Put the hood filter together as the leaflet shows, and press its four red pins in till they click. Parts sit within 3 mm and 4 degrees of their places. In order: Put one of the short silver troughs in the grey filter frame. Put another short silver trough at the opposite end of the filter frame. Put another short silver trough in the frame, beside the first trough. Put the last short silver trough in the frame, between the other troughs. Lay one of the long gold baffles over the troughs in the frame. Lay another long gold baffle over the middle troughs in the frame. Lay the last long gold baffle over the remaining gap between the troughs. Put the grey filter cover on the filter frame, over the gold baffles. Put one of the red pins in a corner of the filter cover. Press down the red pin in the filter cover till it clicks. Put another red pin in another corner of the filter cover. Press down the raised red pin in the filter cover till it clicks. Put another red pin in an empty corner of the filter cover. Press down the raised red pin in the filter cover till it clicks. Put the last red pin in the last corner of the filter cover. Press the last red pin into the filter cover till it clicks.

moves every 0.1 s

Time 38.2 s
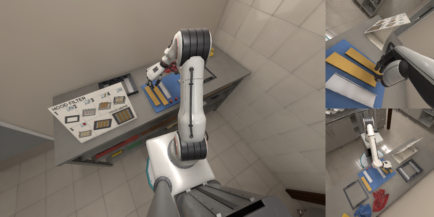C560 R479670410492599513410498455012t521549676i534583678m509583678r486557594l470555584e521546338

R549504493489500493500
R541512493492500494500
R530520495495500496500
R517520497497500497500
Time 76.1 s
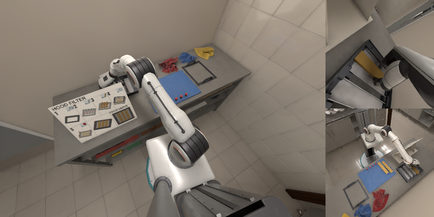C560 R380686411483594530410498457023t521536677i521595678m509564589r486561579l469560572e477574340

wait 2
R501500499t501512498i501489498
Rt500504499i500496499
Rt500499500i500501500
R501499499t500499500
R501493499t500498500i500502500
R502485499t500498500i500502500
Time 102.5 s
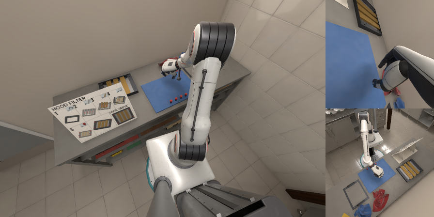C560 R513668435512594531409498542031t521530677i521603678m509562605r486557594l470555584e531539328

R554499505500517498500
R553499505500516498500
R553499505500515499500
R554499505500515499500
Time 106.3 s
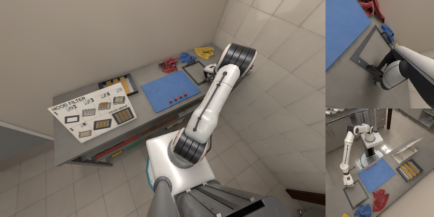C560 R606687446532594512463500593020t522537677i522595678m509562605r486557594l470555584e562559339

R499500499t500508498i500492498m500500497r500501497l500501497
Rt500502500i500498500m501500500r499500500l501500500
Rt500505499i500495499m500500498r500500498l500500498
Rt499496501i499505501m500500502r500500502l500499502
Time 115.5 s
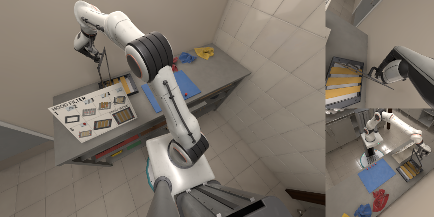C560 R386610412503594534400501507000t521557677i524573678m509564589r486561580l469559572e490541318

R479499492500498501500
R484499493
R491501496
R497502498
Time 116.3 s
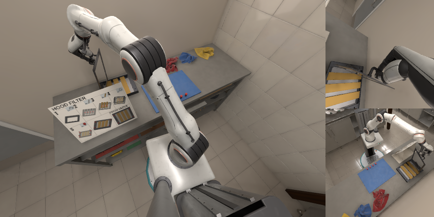C560 R379612410502594534400500506000t521557677i524573678m509564589r486561580l469559572e486544319

hold
R502497499
R504497499
hold
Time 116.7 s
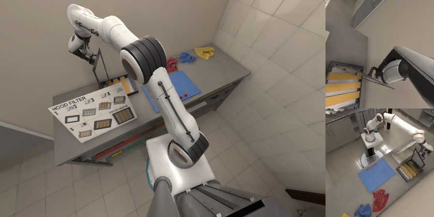C560 R380611410502594534400500506000t521557677i524573678m509564589r486561580l469559572e486544319

hold
hold
R501502499500501500500
R501507499501503500500
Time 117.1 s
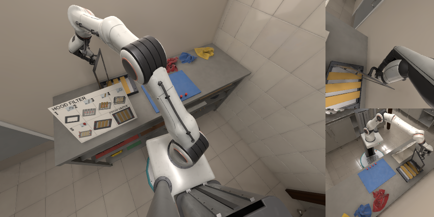C560 R380613410502594534400500507000t521557677i524573678m509564589r486561580l469559572e486544319

R500510499501504500500
R499508498500503500500
R498505498500501500500
R495500497501498500500
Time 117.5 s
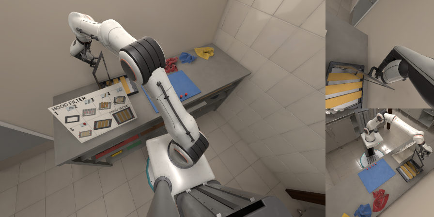C560 R379617410504594534401500510000t521557677i524573678m509564589r486561580l469559572e485544318

R490497494501492500500
R485498492500488500500
R482499492500485500500
R481498491500484501500
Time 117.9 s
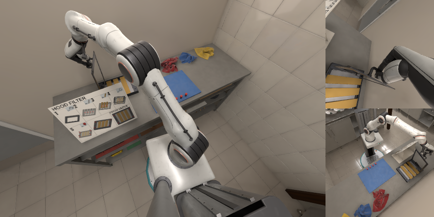C560 R371617407498594535400501491000t521557677i524573678m509564589r486561580l469559572e482548321

R482497491499484501500
R484497492499486500500
R489498494499491500500
R494498496499496501500
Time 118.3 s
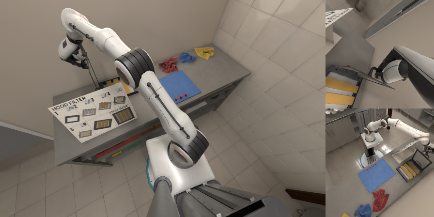C560 R364617404492594534403501474000t521557677i524573678m509564589r486561580l469559572e477556325

R498498498
R500498498
hold
hold
hold
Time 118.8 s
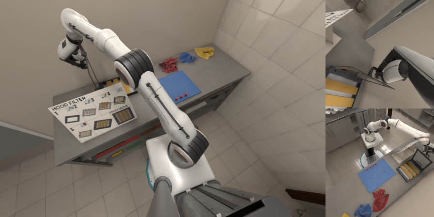C560 R363617404491594533404500474000t521557677i524573678m509564589r486561580l469559572e476556325

R506498502
R511499504
R520501508
R529503512
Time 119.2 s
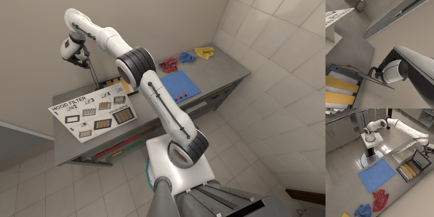C560 R367617406491594533404500473000t521557677i524573678m509564589r486561580l469559572e479554326

R538506517
R543508519
R545512519
R546516519
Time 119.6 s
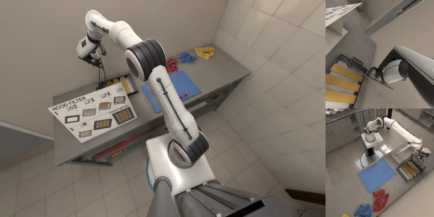C560 R385622414491594533404500474000t521557677i524573678m509564589r486561580l469559572e487549327

R544519519
R543523519
R541526518
R539529517
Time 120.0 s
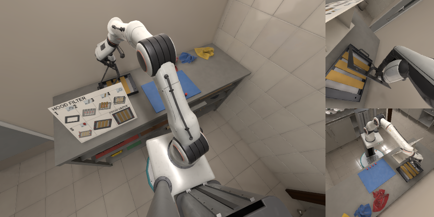C560 R403632423490594533404500474000t521557677i524573678m509564589r486561580l469559572e494548330

R536531515
R534534514
R531538513500500499500
R528542512
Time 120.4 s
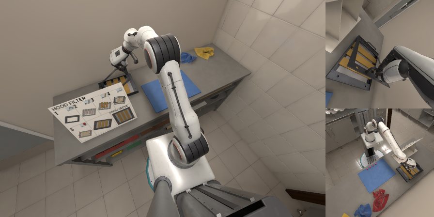C560 R418648430490594533404499473000t521559676i524574679m509564589r486561580l469559572e498551336

R522545509
R517548506
R509541503
R504532500501500499500
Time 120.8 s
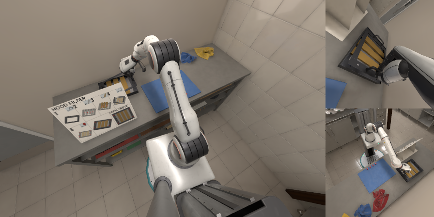C560 R425668434490594532404499473000t521558677i524573679m509564589r486561580l469559572e499558342

R501520499
R501509499
R500503498
R501501499
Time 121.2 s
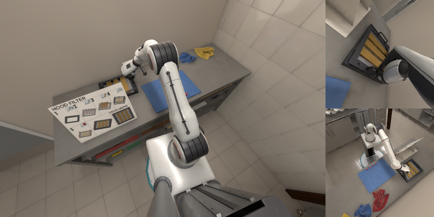C560 R426675434491594533404500473000t521558677i524573678m509564589r486561580l469559572e498560344

hold
R501499500
hold
R501499499
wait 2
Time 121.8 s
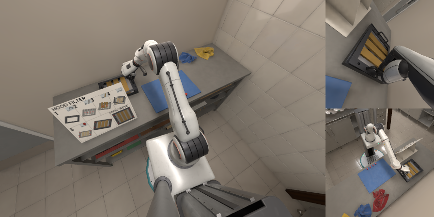C560 R426675434491594533404500473000t521558677i524573678m509564589r486561580l469559572e498560344

R498503498
R496508497
R497510498
R500508499
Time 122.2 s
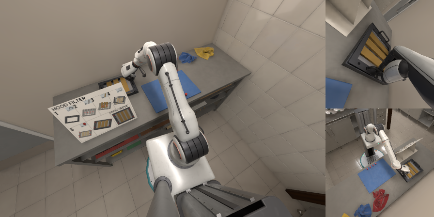C560 R424678434491594533404500474000t521558677i524573678m509564589r486561580l469559572e497562345

R501506499
R502505499
R501503499
R501501499
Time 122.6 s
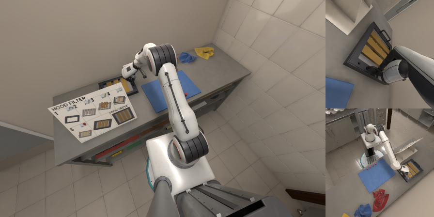C560 R424681434491594533404500474000t521558677i524573678m509564589r486561580l469559572e497563346

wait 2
R501500499t501506498i501493498
R501499499t500499500i500499500
R501498499i500501500
R502497500t500498500i500501500
R502496500t500498500i500502500
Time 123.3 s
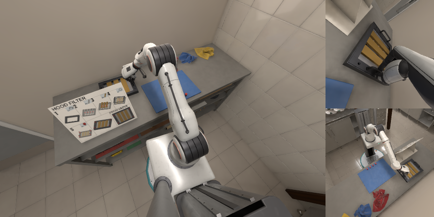C560 R424681433491594533404500473000t520556677i524574679m509564589r486561580l469559572e497563346

R502493500t500497500i499504500
R502487499t500491500i498514500m500498506r500499502l500498504
R501480499t501485499i497523498m500497510r500497509l500498505
R501474499t501480499i497528499m500498510r500499507l501497505
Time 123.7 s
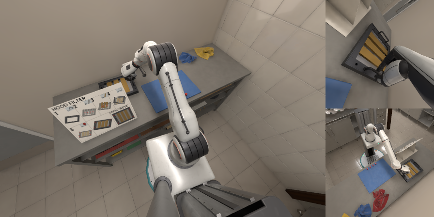C560 R425676434491594534404500474006t521546677i522585678m509562595r486559583l469557576e498561344

R501472499t501489500i499512500m500500504r500499504l501499506
R501474500t500498500i500500501m500500503r500500503
R501480499m500500503l500501504
R501489499t500503500r500500503l500500503
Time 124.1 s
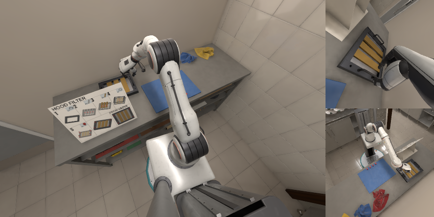C560 R425665434491594533404500474021t521536676i521597679m509561601r486558589l469556582e499556341

Rm499500503r500500503
Rm499500503r500500503
Rm500501503r500499502l501499501
Rm500501502
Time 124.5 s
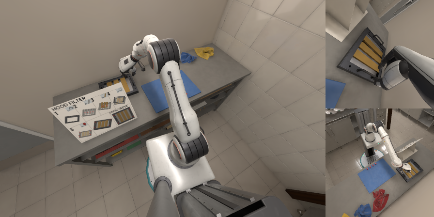C560 R424664434491594533404500474020t522538676i521596679m509561605r486557593l470555584e499556341

Rr500499501
hold
R500499499
hold
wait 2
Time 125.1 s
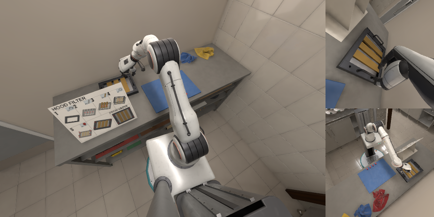C560 R424664434491594533404500474020t522538676i521596679m509562605r486557594l470555585e499556341

B499504500
B497516500
B495531500
B493543500
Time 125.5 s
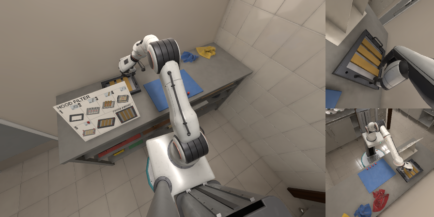C560 R424664433490594533404499473020t522538676i521596679m509562605r486557594l470555585e500556342

B491550500
B491549500
B493541500
B495528500
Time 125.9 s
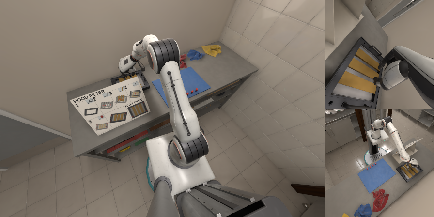C560 R425664434491594533404501474020t522538676i521596679m509562605r486557594l470555585e501556342

B498512500
hold
hold
hold
